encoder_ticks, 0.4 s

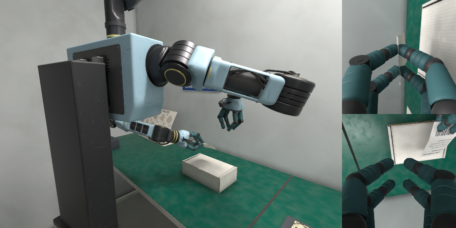R joints 46 65 -45 115 80 -94 -29, 435 -267 1131, 4 13 -99, 32 94 14, 13, tips 18 -15 132, 19 14 131, -19 14 131, -19 -14 131. L joints 34 15 -93 102 144 60 -91, 416 -129 1033, 81 -48 -35, -35 9 -93, 0, tips 19 4 131, 19 -7 131, -19 -4 130, -19 7 130. Torso joints 893. Base. Camera -341 -485 1337, 81 56 -19, 57 -82 -2
2567,2783,1540,3359,2953,981,1718,13,18,-15,132,19,14,131,-19,14,131,-19,-14,131,2438,2218,993,3205,3692,2733,1010,0,19,4,131,19,-7,131,-19,-4,130,-19,7,130,893,0,0,2048

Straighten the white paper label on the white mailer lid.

2634,2809,1456,3340,2926,993,1126,13,18,-15,131,19,14,131,-19,14,131,-19,-14,131,2439,2218,993,3206,3693,2733,1009,0,19,-7,125,19,12,120,-19,8,125,-19,-15,117,893,0,0,2048
